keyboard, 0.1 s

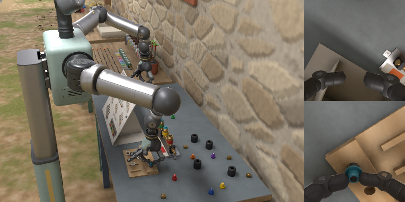R -7 964 1249, -3 100 0, -97 -3 25, 12, tips 0 -16 129, 23 103 129, 0 13 131, -23 103 129. L -42 806 1844, 0 100 0, 70 0 -71, 21, tips 0 21 129, 23 -102 130, 0 -18 131, -23 -102 130. Base. Camera 1006, 0 45 89, 100 0 0

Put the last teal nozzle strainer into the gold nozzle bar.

R> x1 thumb 0 2 -1 middle 0 -1 -2
